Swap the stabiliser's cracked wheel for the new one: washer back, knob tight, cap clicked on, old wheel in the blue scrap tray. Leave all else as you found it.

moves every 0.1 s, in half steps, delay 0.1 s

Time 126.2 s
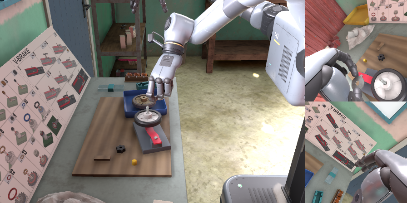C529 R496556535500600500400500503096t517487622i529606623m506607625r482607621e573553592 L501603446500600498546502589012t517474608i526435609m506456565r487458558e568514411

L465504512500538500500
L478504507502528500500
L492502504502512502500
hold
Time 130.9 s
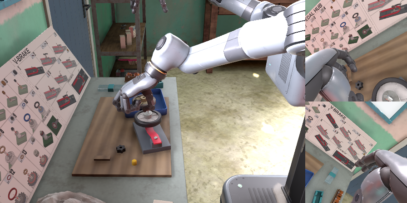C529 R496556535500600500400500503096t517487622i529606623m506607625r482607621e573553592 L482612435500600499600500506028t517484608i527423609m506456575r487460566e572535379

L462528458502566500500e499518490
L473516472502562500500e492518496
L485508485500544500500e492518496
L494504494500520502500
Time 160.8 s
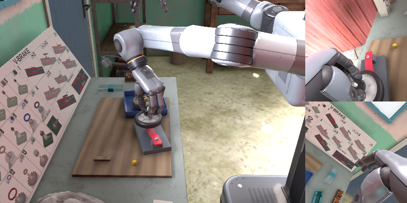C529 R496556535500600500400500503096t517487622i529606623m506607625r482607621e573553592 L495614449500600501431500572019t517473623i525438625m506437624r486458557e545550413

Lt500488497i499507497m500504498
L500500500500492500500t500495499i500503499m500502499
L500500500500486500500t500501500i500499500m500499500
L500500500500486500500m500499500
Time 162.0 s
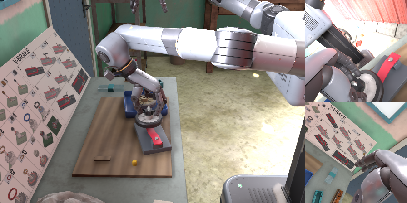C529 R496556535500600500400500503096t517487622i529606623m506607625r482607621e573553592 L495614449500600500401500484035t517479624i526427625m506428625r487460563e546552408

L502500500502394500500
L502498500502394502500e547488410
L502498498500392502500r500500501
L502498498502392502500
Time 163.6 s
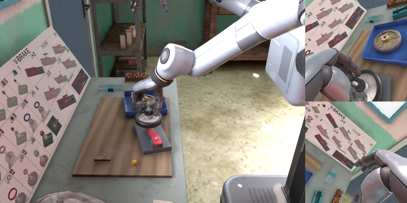C529 R497556535500600500400500503096t517487622i529606623m506607625r482607621e573553592 L496614449501600499587499451034t517479624i526428624m506428625r487460567e576522387

L498500502502430502500e482548471
L496498500500406502500e465550488
L496496500500394502500e451530521
L498500502500392500500
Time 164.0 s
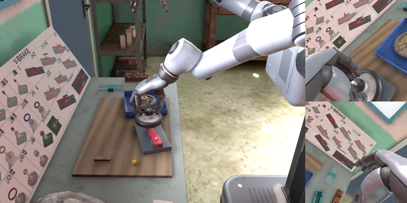C529 R497556535500600500400500503096t517487622i529606623m506607625r482607621e573553592 L495614449500600500600500506034t517479624i526428624m506428625r487460567e570530385

L500500502500392500500e445486581
L500500502500392500500
L500498502498392500500e451496589
L500500500498392498500
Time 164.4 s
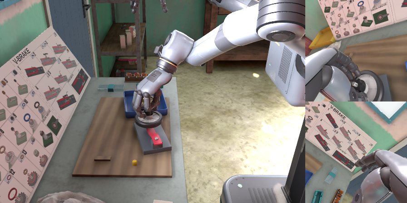C529 R496556535500600500400500503096t517487622i529606623m506607625r482607621e573553592 L495614449500600501565500576034t517479624i526428624m506428625r487460567e559529402

L500502500500392498500e461508586
L502502502500394500500
L502500502500392500500e472518571
L502500500500400498500e480514567
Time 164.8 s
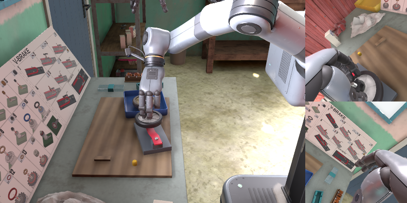C529 R496556535500600500400500503096t517487622i529606623m506607625r482607621e573553592 L495614449500600500490500600034t517479624i526428624m506428625r487460567e552532418

L500498500500438498500
L500498502500478500500
hold
hold
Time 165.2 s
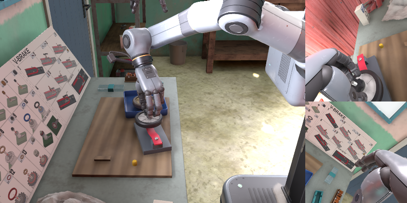C529 R496556535500600500400500503096t517487622i529606623m506607625r482607621e573553592 L495614449500600500453500588034t517479624i526428624m506428625r487460567e550533423

L500500498500510500500t499497500i500501500m500503500
L500500498500516500500t499495500i500504500m500505500
L502500498500512500500m500505500
L502500498t500496500i500504500m500505500
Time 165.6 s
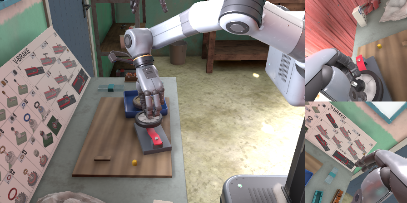C529 R496556535500600500400500503096t517487622i529606623m506607625r482607621e573553592 L495614449500600500460500592028t517476624i526430624m506431625r487460567e551533422

L502500498500506500500t500496500i500504500m500505500
L502500498500514500500t500501500m500505500
L502500498500536500500t500501500i500504500m500505500
L500500498500560500500i500504501m500500499e517476479
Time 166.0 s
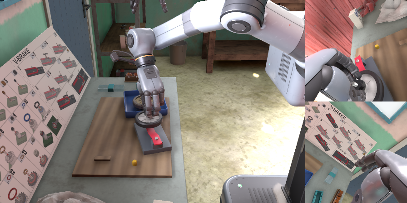C529 R496556535500600500400500503096t517487622i529606623m506607625r482607621e573553592 L495614449500600500465500594023t517475624i525434624m506436625r487460567e551532421

L500498500500578500500m500499500
L500498502500590500500i500505500
L500500502500596500500i500505499e533476442
L502500500500596500500t501483496i499509497m500507497r500500499
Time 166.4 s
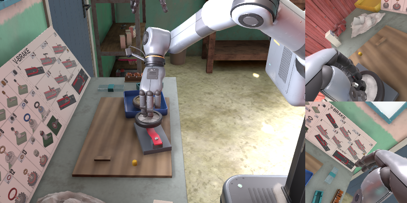C529 R496556535500600500400500503096t517487622i529606623m506607625r482607621e573553592 L495614449500600500528500596023t517476624i525438625m506436625r487460567e558525411

L502500500500596500500t503467489i499516494m500514494r500500497e540488426
L502500502502596500500t505457480i498522490m500519490
L502500500502598500500t505459481m500517491r500500497e542526402
L502500500502598500500t505459481i498523490m500519491r500500497
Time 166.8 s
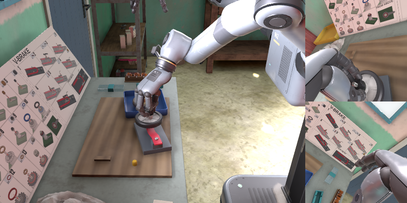C529 R496556535500600500400500503096t517487622i529606623m506607625r482607621e573553592 L495614449501600500585500553018t517472623i525439625m506438624r487460564e566526394

L502500498502598500500r500500497e545548408
L502500498502596500500i498524490r500500497
L502500496500590500500
L502502496500586498500m500520490r500500497
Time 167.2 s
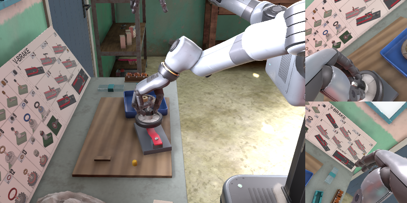C529 R496556535500600500400500503096t517487622i529606623m506607625r482607621e573553592 L495614450500600499599500484017t516472623i525438625m506438624r487460561e574534378

L502502496502578498500
L500502496502568498500
L500502496500562498500t507461481r500499498e494518494
L500502496500558498500e489538487
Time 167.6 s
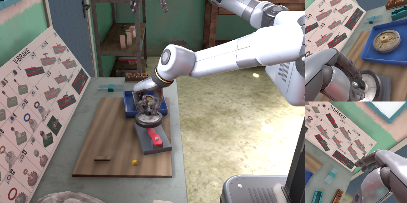C529 R496556535500600500400500503096t517487622i529606623m506607625r482607621e573553592 L496614450499600499575500433017t516472623i525439625m506438624r487460558e576535376

L500502496500552498500
L500502496500550498500r500498499
L500502496500548498500
L500502496500548496500
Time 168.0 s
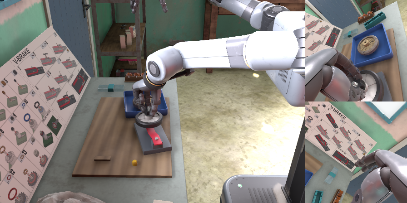C529 R496556535500600500400500503096t517487622i529606623m506607625r482607621e573553592 L496614449499600500543500410017t517472623i525438625m506438624r486458556e572542375

L500502496500548496500
L500502496500548498500
L500502498498548498500
L500502498498548498500e467516524
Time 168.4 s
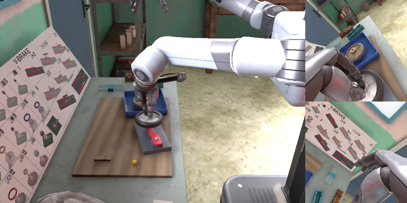C529 R496556535500600500400500503096t517487622i529606623m506607625r482607621e573553592 L496614449499600500513501401017t517472623i525438625m506438624r486457556e568546377

L500502496500548498500
L500502496500548498500
L500502498498548498500
L500502498498548498500e470510534
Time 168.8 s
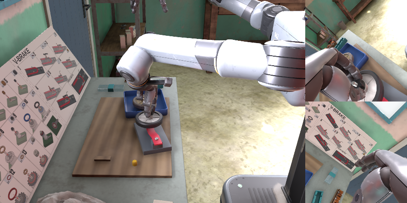C529 R496556535500600500400500503096t517487622i529606623m506607625r482607621e573553592 L496614449499600501477501403017t517472623i525438625m506438624r486457556e561550382

L500502498498548498500
L502502498498548500500
L502502498498546500500
L502502498498546500500
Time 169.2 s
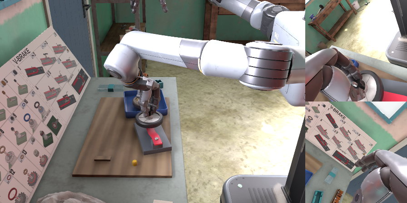C529 R496556535500600500400500503096t517487622i529606623m506607625r482607621e573553592 L496614449500600501440500420017t516472623i525438625m506438624r486457556e553554391

L500502498498548500500e478506539
L500502498498548500500
L500502498498548500500
L500502498498548500500
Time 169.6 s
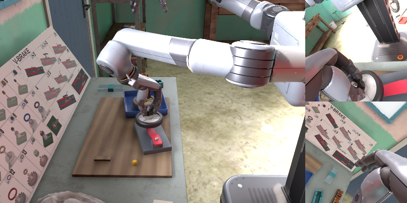C529 R496556535500600500400500503096t517487622i529606623m506607625r482607621e573553592 L496614449500600501418500442017t516472623i525439625m506438624r486457556e550555397

L500502498498546500500e488496535
L500502498498546502500
L502502498498548502500
L500502498500548500500e490500528
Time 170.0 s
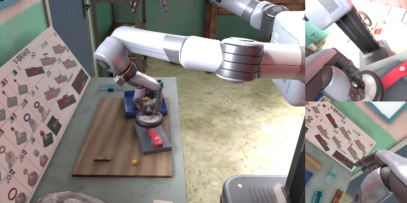C529 R496556535500600500400500503096t517487622i529606623m506607625r482607621e573553592 L496614449500600500402500479017t516472623i525439625m506438624r486457556e546556406

L500500498500548500500
L500500498498548502500
L500502498498548502500e497490518
L500500498500548502500e499478518
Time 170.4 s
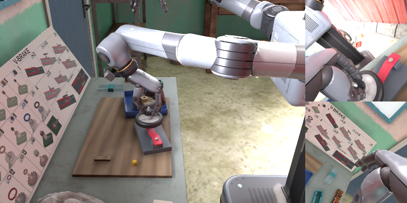C529 R496556535500600500400500503096t517487622i529606623m506607625r482607621e573553592 L496614449500600501401500510017t517473623i525439625m506439624r486457556e545556410

L500500498500548502500e501476514
L500500498500540500500
L500500498500528500500
L500500498500520502500e500492502
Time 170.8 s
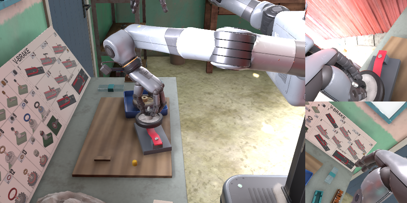C529 R496556535500600500400500503096t517487622i529606623m506607625r482607621e573553592 L496614449501600501411500545017t520473623i525439625m506440624r486457556e545553413

L498500498500516502500
L498500498500516500500
L500500498500516500500
L500500498500516502500t499460481i498524489
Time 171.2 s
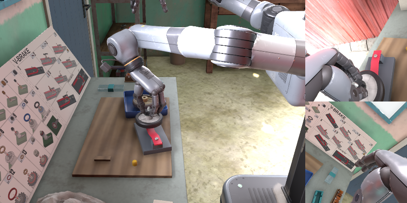C529 R496556535500600500400500503096t517487622i529606623m506607625r482607621e573553592 L496614449501600500417500556017t522472623i525439625m506440624r486457556e545552413

L498500498500516502500
L500500498500500500500
hold
Lt497460482m500517491
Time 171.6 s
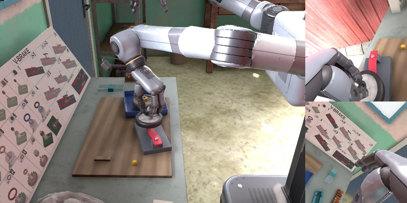C529 R496556535500600500400500503096t517487622i529606623m506607625r482607621e573553592 L496614449501600500419501559016t523473623i525439625m506440624r486457556e545552413

hold
Lt496460482
Lt498464485i498521491m500515492
L500500500500494500500t497482495i499510497m500507497e502494502
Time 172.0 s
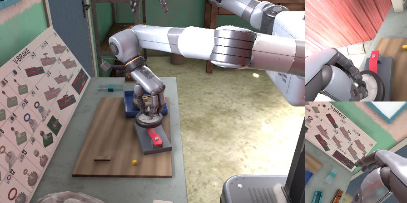C529 R496556535500600500400500503096t517487622i529606623m506607625r482607621e573553592 L496614449501600500419501559017t522473623i525439625m506440624r486457556e545552413

L500500500500484500500t501500500i500499500m500499500e502494504
L500500500500486502500t500501500
Lt500501500i500499500m500498500
Lt500501500i500499500m500498500
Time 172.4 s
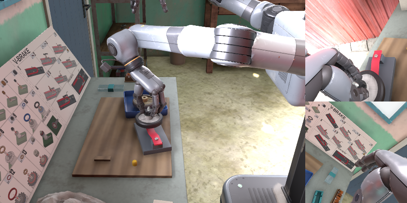C529 R496556535500600500400500503096t517487622i529606623m506607625r482607621e573553592 L496614449500600500414500552021t523475624i525437626m506439624r486457556e545551414

L500500498t500503499i500497499m500496500
L500490498500486500500t497508499i501489499m500489500r500502504
L500476498500468500500t495507499i501490499m500489500r500503506e502486504
L497472490500442500500t495503500i501493500m500493500r500502507e506484496
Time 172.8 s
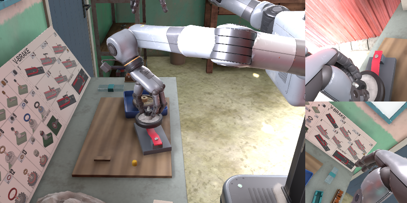C529 R496556535500600500400500503096t517487622i529606623m506607625r482607621e573553592 L496613448500600500411500545033t522480623i526430625m506432624r487458558e545550414

L493482478500418500500t497499500i500499500r500501506e507494480
L488496459500404500500r500500505e510504459
L485506443500402500500t499498500e517502443
L484510435502400500500e524498433
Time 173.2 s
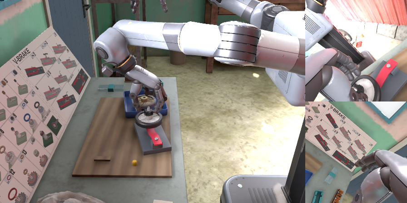C529 R496556535500600500400500503096t517487622i529606623m506607625r482607621e573553592 L494610442500600500401500485037t518481623i526427625m506427624r487460565e548549406

L482514431500400500500e532500428
L482520431500402500500e539510420
L482522431500400500500e549518411
L482522433500400500500e557516413
